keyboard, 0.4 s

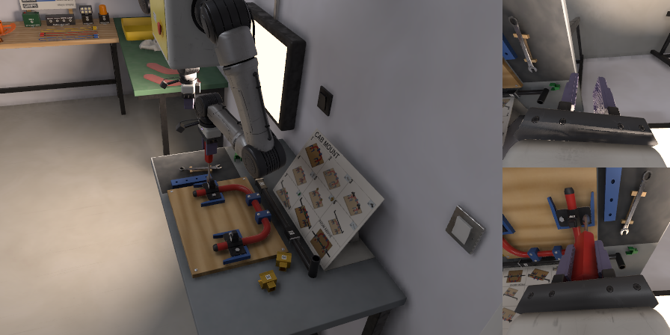R -104 791 1204, 0 100 0, -42 0 91, 29. L -218 786 1530, 0 100 -1, -9 1 100, 28. Base. Camera 993, 3 58 81, 100 -6 0

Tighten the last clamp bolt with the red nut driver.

R> a2 q48 x29
